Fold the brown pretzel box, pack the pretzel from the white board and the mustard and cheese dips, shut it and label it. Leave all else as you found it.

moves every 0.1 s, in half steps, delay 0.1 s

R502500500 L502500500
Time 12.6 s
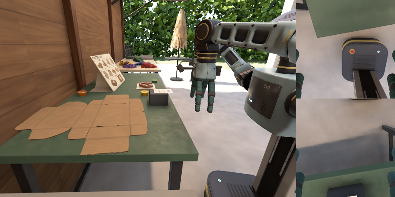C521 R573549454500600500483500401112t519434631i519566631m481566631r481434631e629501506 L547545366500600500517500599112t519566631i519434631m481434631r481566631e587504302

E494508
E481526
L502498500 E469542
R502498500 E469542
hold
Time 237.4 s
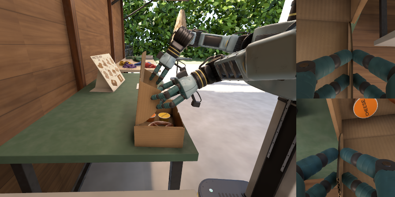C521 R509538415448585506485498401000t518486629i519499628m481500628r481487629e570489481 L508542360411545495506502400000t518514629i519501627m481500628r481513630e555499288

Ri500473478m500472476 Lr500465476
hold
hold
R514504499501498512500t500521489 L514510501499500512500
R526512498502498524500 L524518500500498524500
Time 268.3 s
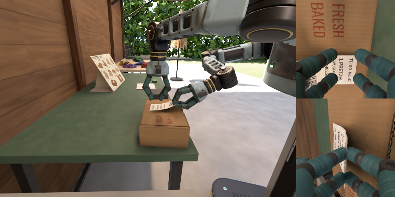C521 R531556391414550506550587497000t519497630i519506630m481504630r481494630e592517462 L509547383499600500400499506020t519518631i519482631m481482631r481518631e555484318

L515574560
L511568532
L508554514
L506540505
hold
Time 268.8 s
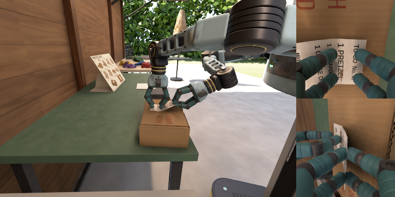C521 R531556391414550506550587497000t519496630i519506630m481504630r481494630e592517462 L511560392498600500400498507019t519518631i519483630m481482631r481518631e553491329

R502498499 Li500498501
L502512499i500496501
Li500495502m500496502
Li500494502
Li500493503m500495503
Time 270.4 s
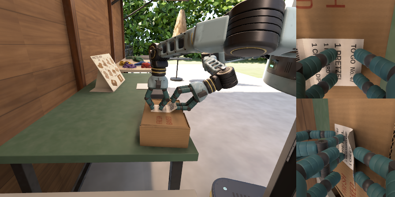C521 R531556391414550506550587497016t519485631i519517631m481519631r481485631e592517461 L511561392498600500400498507020t519518631i519482631m481481631r481518631e553492329

Rm500497500
R504498501i500496499m500497501 Lm500494502
R506498500m500497501
R508498500 Lt500501501
R510498499i500496499 Lt501501501i500492502m500495502
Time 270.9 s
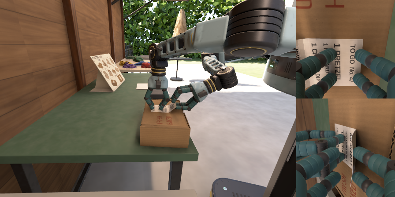C521 R531556391414550506550587497016t519485631i519517632m481516631r481485631e592517462 L511561392498600500400498507022t518519631i519481631m481481631r481518631e553492329

R510498499
R512498499i500495498
R512498499 Lm500496501
R512498499i500494497 Li500495501
R512498499
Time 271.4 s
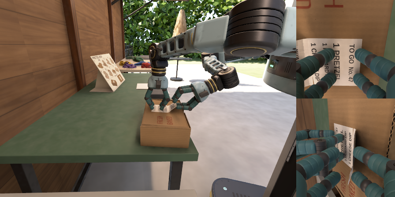C521 R532556391414550506550587497016t519485631i519517632m481515631r481485631e592517462 L511561392498600500400498507025t519519632i519478632m481479632r481518631e553492329

R513498501i500494497 Lt500500499i500497501m500498500
R513498501 Lt500499499i500498501m500499500
R515498500i500493497 Li500499501m500500501
R515496500 Li500500501
R515496500 Li500501501m500501500
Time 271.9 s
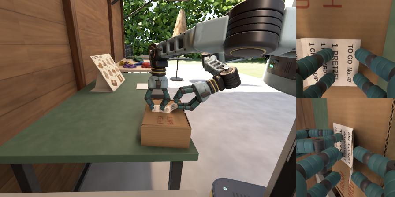C521 R534556391413550506550587497016t519485631i519517632m481515631r481485631e592517462 L511561393499600500400498507025t519519631i519477632m481478632r481518631e553492329

R512498499i500499500 Li500501501m500502500
R508502500i500503501 Li500501501
R510502499i500504502 Li500502500
Lm500502500
Ri500502501 Li500503500
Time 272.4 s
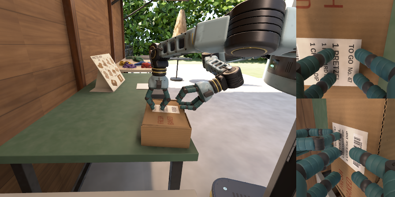C521 R536556390414550506550587496012t519485631i519513630m481515631r481485631e592517462 L511561392498600500400498507024t519518631i519479632m481480632r481518631e553492329

Lm500502500
Li500503500m500503500
Li500504500
hold
Lt500500501i500504500
Li500505500m500503500
hold
R498502501 Lm500503499
Li500506499
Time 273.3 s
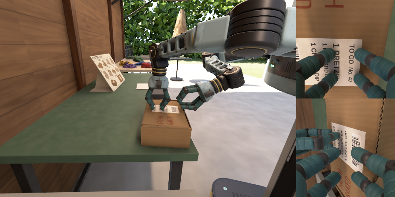C521 R537556391414550506550587497013t519485631i519514631m481515631r481485631e592517462 L511561393498600500400498507022t519518631i519480632m481483631r481519631e553492329

Lt499500500m500500499
Lm500498500
Li500506499
Lt500501500
hold
R512494499
R537486498 L500510500t500502501
R559476502 L500502500i500503500
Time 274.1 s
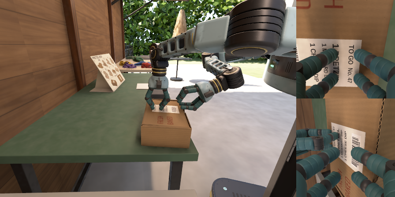C521 R537556390414550506550587497013t519485631i519514631m481515631r481485631e592518462 L511561392498600500400498507019t518518631i519483631m481482631r481519631e553492329

R572466512 L500490500
R569454538 L504474499i500502500m500498501
R560442576 L514458498i500499500m500499501
R553438597493512496500 L543454496t500500499i500497500
R551444598482534487500 L577464494e505462461
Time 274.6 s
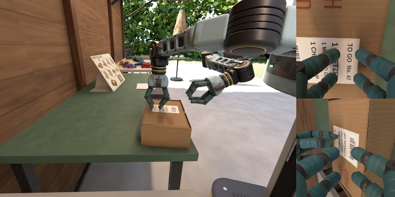C521 R549549395414550505550587497013t519485631i519514631m481515631r481485631e594515468 L511558392498600500400498507018t518519632i519485631m481481631r481519631e553491328

R552454587469554478500 L591484492i500497500m500501499e505470459
R552460579463568471500e512496519 L589508491t500499500
R551464575458572469500e509478518 L566526491
R551464575458574469500e510454526 L540534495
R551464575458576469500e516446533 L520534498
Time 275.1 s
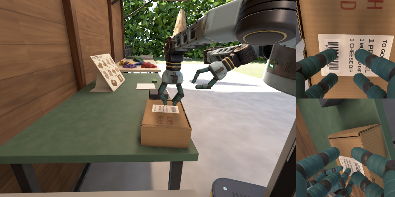C521 R559540413426564520555575463013t519485631i519515631m481515631r481485631e600513478 L526556391497600501400497507021t518518631i519482631m481482631r481519631e554486321

R553464576458576469500e527440542 L508532500
R553464576458576469500e541434555 L504524501
R553464576457576467500e558430562 L504518499e499506504
R544468564463564471500e557438554 Le499508502
R531478541
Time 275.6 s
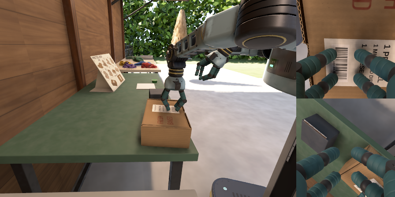C521 R569534428454584528539547421013t519485631i519515631m481515631r481485631e606502487 L528561391498600500400498507021t518518631i519481631m481482631r481519631e554487321

R514488521487522489500
R506496507494510495500 L502506499500500500500
R502498501
Lt500500501
hold
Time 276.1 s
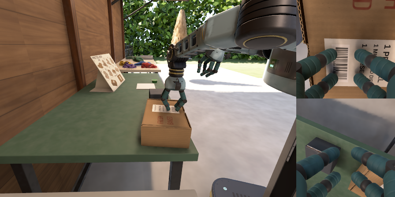C521 R573532433466591526526535410013t519485631i519515631m481515631r481485631e611497491 L528561391497600500400497507021t518518631i519482631m481482631r481519631e554488321

R508494512494512495500t500488500i500512500m500512500r500488500e517484514 L502492499t501515500i500485500m500485500r500513500
R523484535482532487500t500478500i500522500m500522500r500477500e546466530 L502468499t501524500i500476500m500480501r500523500
R538476558469552478500i500521500r500479500e580454548 L505440490500492500500t500527499i500481500m500483500r500521500
R547468570459566472500e601460554 L518420476500480500500t500511499i500490500m500490500r500511500
R553466574456572469500e609478554 L533416455500460500500t499500500i500498500r500502500
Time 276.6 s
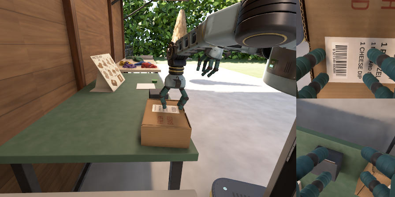C521 R575530438475594523516527405047t519468631i519530632m481531631r481469632e616493495 L528558391497600500400497506058t519538631i519464631m481467631r481535631e554486320

R553464576456574469500 L547422432501440498500t500495500
R543470563463562473500 L557430415501424498500t500496500i500501500
R528480540476540482500 L562434403501414496500
L565438400501410496500t500499500e544470402
L564438398501408496500
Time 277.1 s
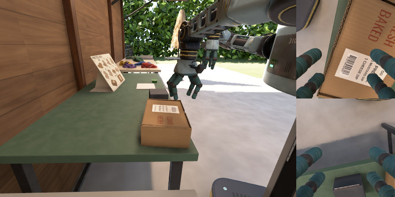C521 R585525451498600502476501403057t519463631i519537631m481537631r481464631e635491503 L536543379497600501405497468059t519538631i519463631m481463631r481538631e559478305

L565438400499408496500
R502500499500502500500 L567438400499410496500
L567438400499410496500
L567438400499410496500e571506409
L557450417499424496500
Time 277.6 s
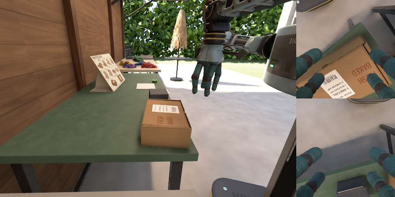C521 R585524452500600500472500404057t519463631i519537631m481537631r481463631e636491504 L549531359498600501442499419059t519537631i519463631m481463631r481537631e570475285

L538468445499450496500
L521484473499474496500
hold
L503498497
hold
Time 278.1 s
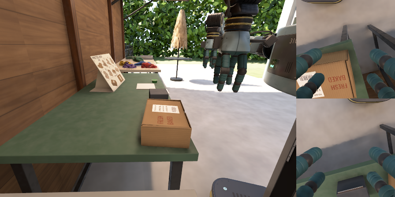C521 R585524451500600500472500404057t519463631i519537631m481537631r481463631e636491504 L556524349499600501472500404059t519537631i519463631m481463631r481537631e578477276

R504498499
hold
hold
R504498501
hold
hold
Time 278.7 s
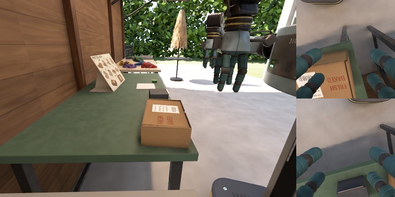C521 R585524452500600500472500404057t519463631i519537631m481537631r481463631e636491504 L556524348500600500472500404059t519537631i519463631m481463631r481537631e578477276

R504498499
hold
hold
hold
hold
